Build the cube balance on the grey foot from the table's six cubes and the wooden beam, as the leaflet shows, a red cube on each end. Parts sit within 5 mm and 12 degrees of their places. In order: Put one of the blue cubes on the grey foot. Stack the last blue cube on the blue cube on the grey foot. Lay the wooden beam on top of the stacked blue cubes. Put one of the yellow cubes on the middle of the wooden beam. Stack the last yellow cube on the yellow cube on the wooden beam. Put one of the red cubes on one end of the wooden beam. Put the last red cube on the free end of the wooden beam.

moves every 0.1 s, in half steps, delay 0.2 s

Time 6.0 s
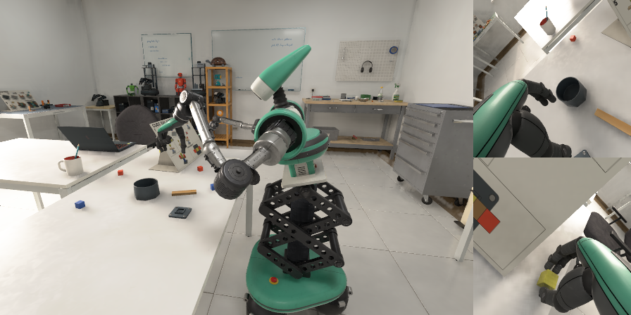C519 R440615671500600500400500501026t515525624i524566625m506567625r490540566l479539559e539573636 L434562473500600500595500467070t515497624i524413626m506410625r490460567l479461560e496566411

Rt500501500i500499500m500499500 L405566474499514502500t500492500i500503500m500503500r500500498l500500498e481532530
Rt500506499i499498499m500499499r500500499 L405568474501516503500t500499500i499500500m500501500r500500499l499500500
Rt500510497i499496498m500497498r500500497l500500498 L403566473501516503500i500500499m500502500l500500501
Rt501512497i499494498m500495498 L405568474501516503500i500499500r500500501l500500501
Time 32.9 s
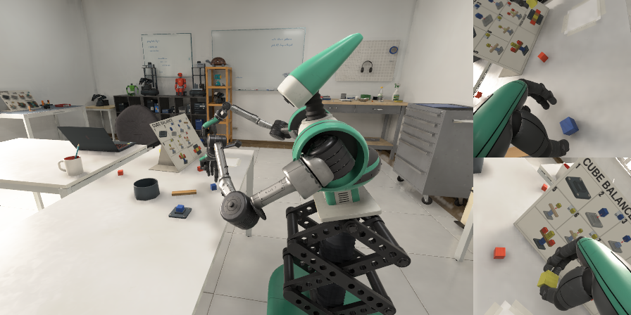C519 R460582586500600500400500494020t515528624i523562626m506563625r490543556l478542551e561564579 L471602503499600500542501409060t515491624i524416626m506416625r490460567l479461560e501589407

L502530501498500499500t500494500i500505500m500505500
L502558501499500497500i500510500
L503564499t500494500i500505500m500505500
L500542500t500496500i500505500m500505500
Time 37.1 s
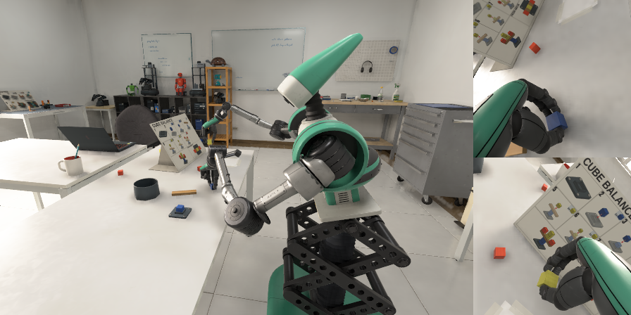C519 R460582586500600500400500494020t516528625i524562626m506563625r490543556l478542551e561564579 L471613503500600499542500409020t515472624i524437625m506436625r490460563l479461557e504593405

L474466449501472498500r500500497l500500498e494492467
L469472437500466500500r500500497l500500498
L464476429500464500500
L463482427498462499500r500499498l500499498
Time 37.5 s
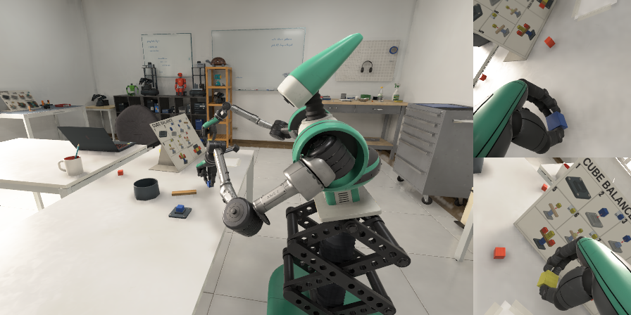C519 R460582586500600500400500494020t516528625i524562626m506563625r490543556l478542551e561564579 L467607496500600500555500416020t515472624i524437625m506436625r490460560l479461554e503591402

L461486426498462499500
L462490428498462499500
L463490427500462500500r499499499l500499499
L463492427500462500500
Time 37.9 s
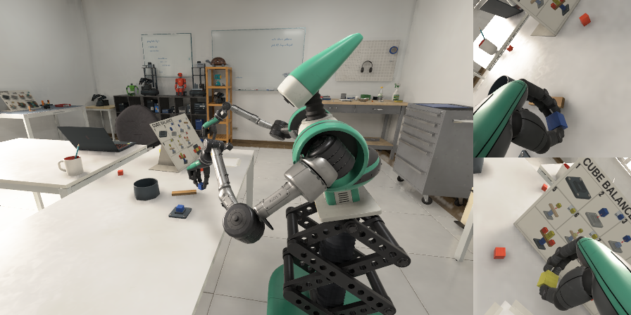C519 R460582586500600500400500494020t516528625i524562626m506563625r490543556l478542551e561564579 L459603481500600500575500434020t515472624i524437625m506436625r491459557l479460552e504591393

L461496426498462499500
L461498426498462499500r500498499l500499499
Rt500511497 L461500426497462501500
L464504429499464502500e507494467
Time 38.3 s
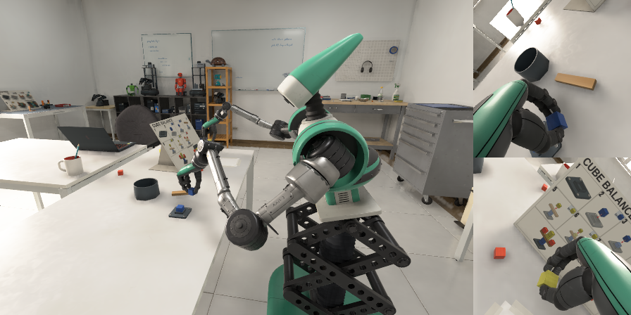C519 R460582586500600500400500494020t516528625i524562626m506563625r490543556l478542551e561564579 L452602466501600501590500456020t515472624i524437625m506436625r490458557l478459551e505591386

L471510442500468500500
L480512459500474500500
L488508480
L495502493
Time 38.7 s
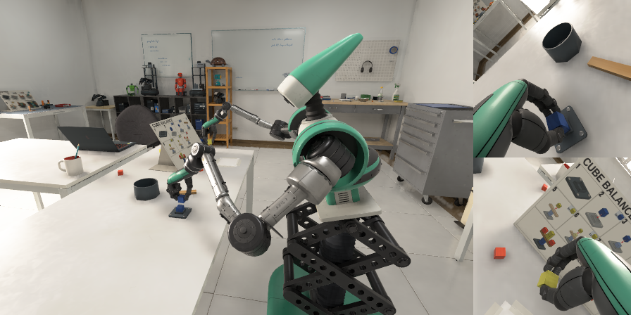C519 R460582586500600500400500494020t515528624i523562626m506563625r490543556l478542551e561564579 L445603453501600501598500479020t515472624i524437625m506436625r490457556l478458550e507591380

hold
hold
L502500501500498500500
L501504503500492500500
L499506502500488500500
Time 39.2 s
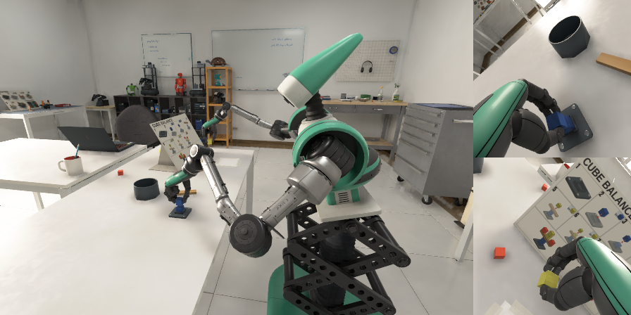C519 R460582586500600500400500494020t515528624i523562626m506563625r490543556l478542551e561564579 L444604451500600501598500482020t515472624i524437625m506436625r490457556l478458550e507591379

L499508502500490500500
L499506502
L502506501
L502504501
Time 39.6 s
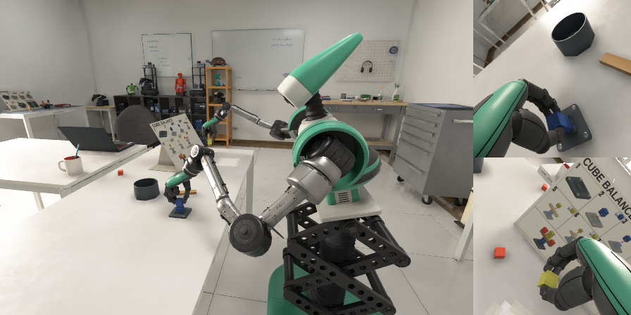C519 R460582586500600500400500494020t515528624i523562626m506563625r490543556l478542551e561564579 L444605451500600501599500489020t515472624i524437625m506436625r490457556l478458550e507592381

L503504499
L500504500
hold
L500502500
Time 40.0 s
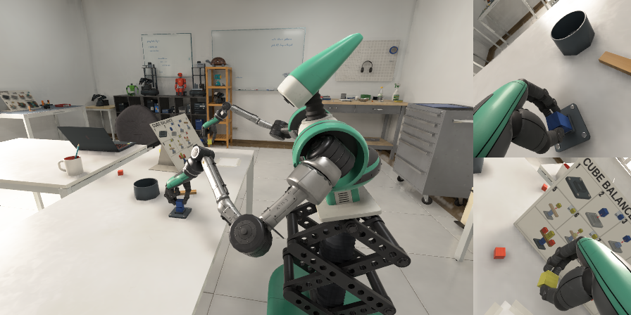C519 R460582586500600500400500494020t515528624i523562626m506563625r490543556l478542551e561564579 L444606452500600501599500489020t515472624i524437625m506436625r490457556l478458550e508592381

L501504498
hold
L500500500
hold
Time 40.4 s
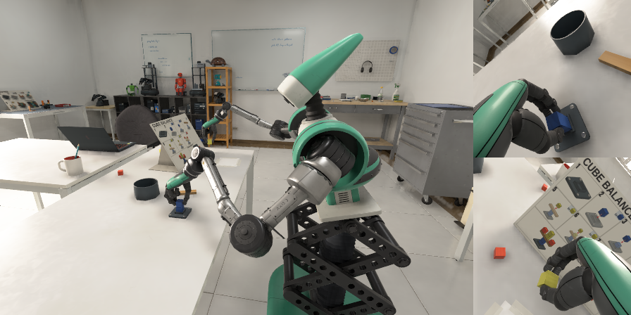C519 R460582586500600500400500494020t515528624i523562626m506563625r490543556l478542551e561564579 L444607452500600501599500489020t515472624i524438625m506437625r490457556l478458550e508592381

Rt502512497 L500500500
hold
hold
hold
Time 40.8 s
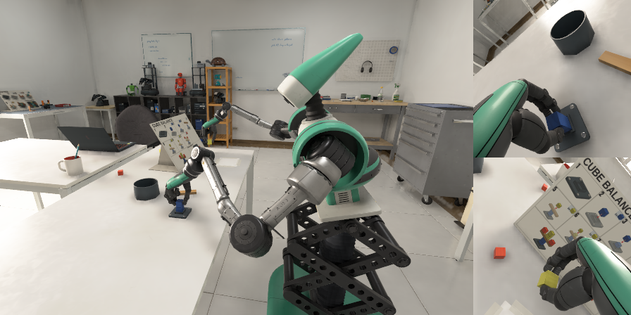C519 R460582586500600500400500494019t515528624i523562626m506563625r490543556l478542551e561564579 L444606452500600501599500489020t515472624i524438625m506437625r490457556l478458550e508592381

Lt500491498i499505499m500503499
Lt500497500i500502500m500501500
Lt500501500i500499500m500499500
Lt500501500m500499500
Lt500502500i500498500m500498500
Lt500502500i500497500m500497500
Lt500505500i500494500m500495500r500501501l500500501
Lt500510500i500488500m500490500r500502504l500501503
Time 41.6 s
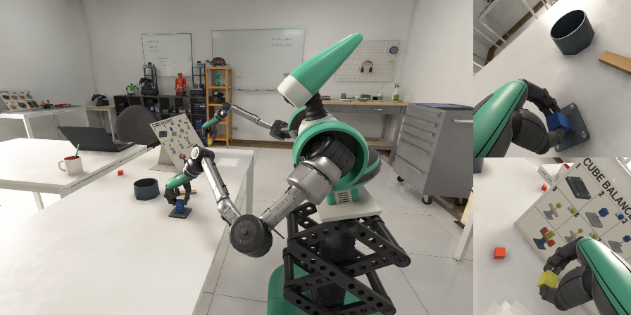C519 R460582586500600500400500494020t515528624i523562626m506563625r490543556l478542551e561564579 L444607452500600501599500489024t515474624i524436625m506435625r490457556l478458550e508592381

Lt500514500i500484500m500485500l501503504
Lt500512500i500487500m500487500r500501506l500501504
Lr500501505l500500502
Li500497500r500501504l500500502
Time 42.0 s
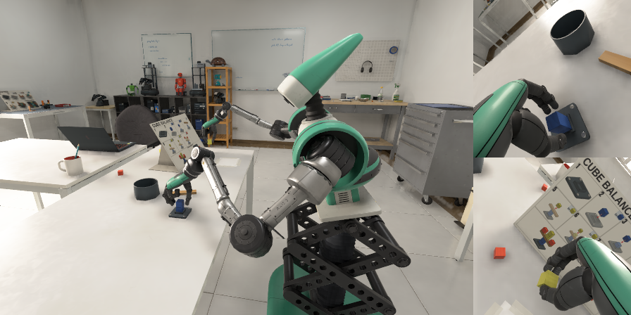C519 R460582586500600500400500494020t515528624i523562626m506563625r490543556l478542551e561564579 L444607452500600501599500489045t515484624i524423626m506424625r490459559l478460553e508592381

Lr500500502
Lr500500502l500500502
Ll501500502
L500494500
L500488500l500500501
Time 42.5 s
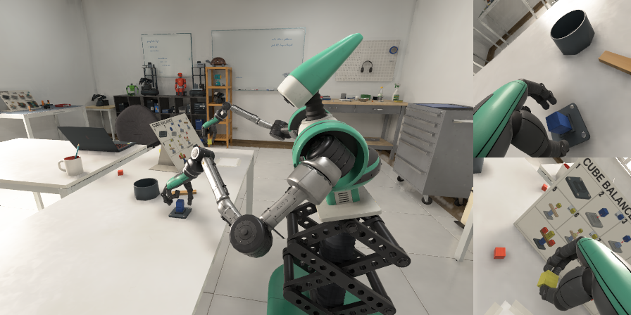C519 R460582586500600500400500494020t515528624i523562626m506563625r490543556l478542551e561564579 L444607452500600501599500489060t515491624i524416626m506416625r490460565l478460557e508592381

L500478500500508500500l500500501
L502472501500518500500
L500470512500528500500
L497476526500534500500
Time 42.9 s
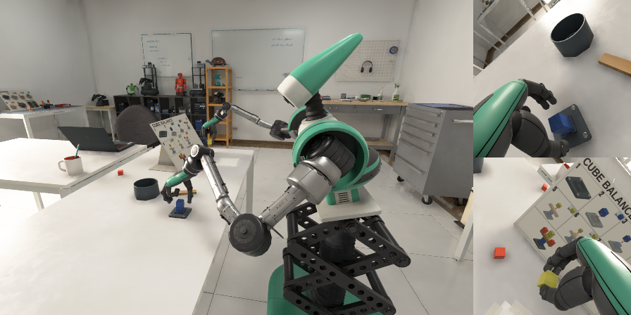C519 R460582586500600500400500494020t515528624i523562626m506563625r490543556l478542551e561564579 L444604452500600500599500486060t515491624i524416626m506416625r490460566l478460559e507591381

L496484539500538500500
L495492545500540500500
L495498545500540500500
L495502545502540501500
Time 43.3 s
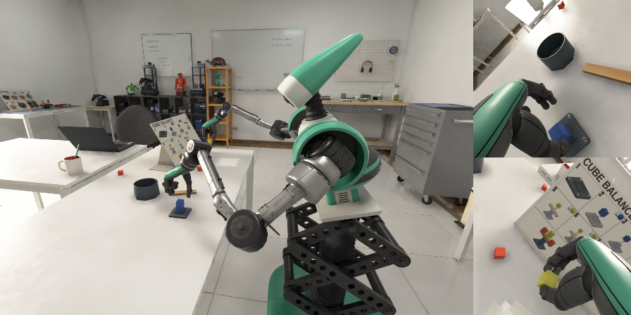C519 R460582586500600500400500494020t515528624i523562626m506563625r490543556l478542551e561564579 L443600458500600500593500462060t515491624i524416626m506416625r490460566l478460559e505589382

L495502545502538501500
L495502545502538501500
L494502547502540501500
L495504545500540500500
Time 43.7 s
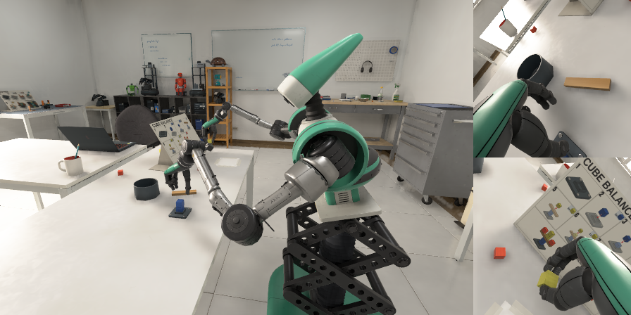C519 R460582586500600500400500494020t515528624i523562626m506563625r490543556l478542551e561564579 L442600467501600500579499438060t515491624i524416626m506416625r490460566l478460559e502587386

L495504545500540500500
L497504546502538501500
L495504545502538501500
L495504545502540501500
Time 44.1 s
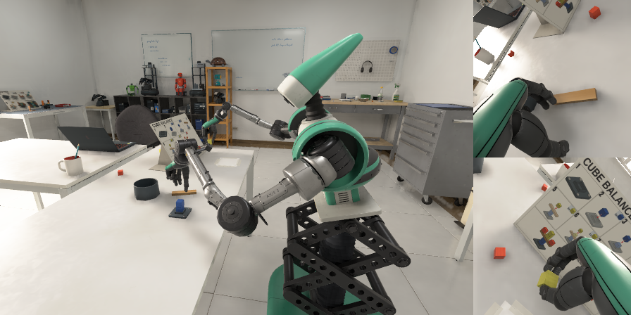C519 R460582586500600500400500494020t515528624i523562626m506563625r490543556l478542551e561564579 L441601476501600499558499419060t515491624i524416626m506416625r490460566l478460559e499585392

L495502545502540501500
L495502545500538500500
L496502539500534500500
L498500529502528501500
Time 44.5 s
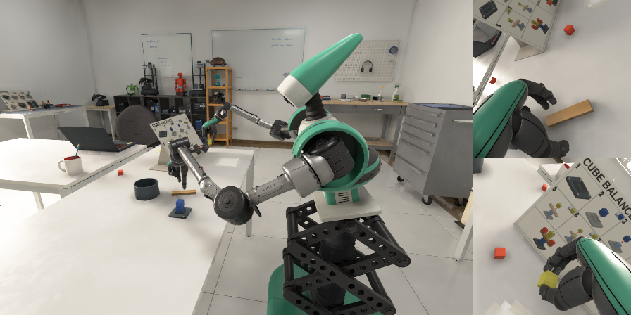C519 R460582586500600500400500494020t515528624i523562626m506563625r490543556l478542551e561564579 L440602486500600500533500406060t515491624i524416626m506416625r490460566l478460559e497582401

L499500513502516501500
L500500504
hold
hold
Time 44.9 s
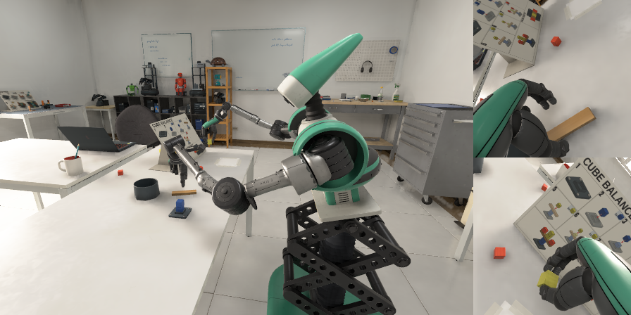C519 R460582586500600500400500494020t515528624i523562626m506563625r490543556l478542551e561564579 L439602491500600500517500402060t515491624i524416626m506416625r490460566l478460559e495578408

L498538499t500498500i500502500m500502500
L496572500499498502500t500492500i500507500m500505500
L497574501t500495500i500506500
L499544502t500496500i500505500m500505500
L500520500t500496500i500504500m500504500
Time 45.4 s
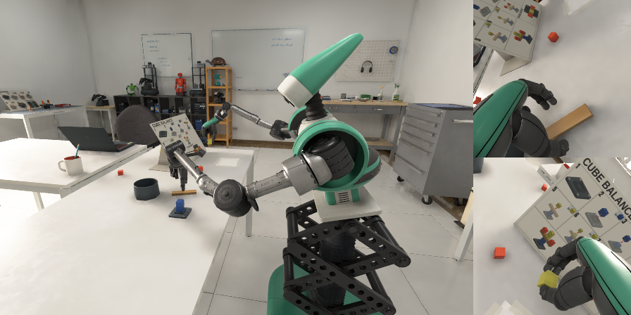C519 R460582586500600500400500494020t515528624i523562626m506563625r490543556l478542551e561564579 L439610491500600500518500402055t515488624i524419626m506418625r490460566l478460559e496580408

Lm500504500
Lt501500500i500501500m501500500
Lt500496500i500504500m500502500r500500499
Lt501491499i500506499m500504499r500500497l500500498
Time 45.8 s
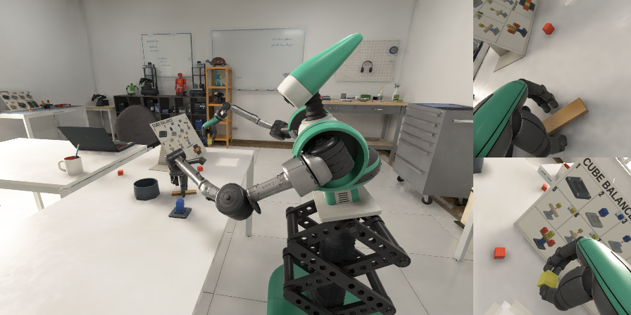C519 R460582586500600500400500494020t515528624i523562626m506563625r490543556l478542551e561564579 L439616491500600500518500402043t515482624i524425626m506425625r490460566l478460559e498583408

Rt500511497 Lt501488498i499507499m500506499l501500497
Lt500490498i499506499m500506499r500500497
Lt500493499i500505500m500505500r500500497l501499498
Lt500495500i500504500m500504500r500500497l500500498
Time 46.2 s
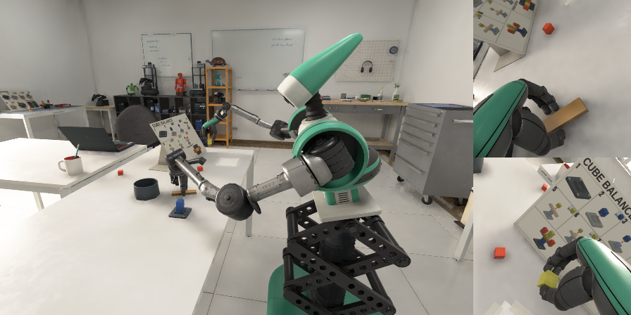C519 R460582586500600500400500494020t515528624i523562626m506563625r490543556l478542551e561564579 L439616491500600499518500402028t516473623i523431625m506429624r490460563l479460557e498583408

Lt500495499i500504499m500504499r500500497l500500498
Lt500494499i500506499m500505499r500500497l500500498
Ll500499498
Lm500504500r500499498l500499498
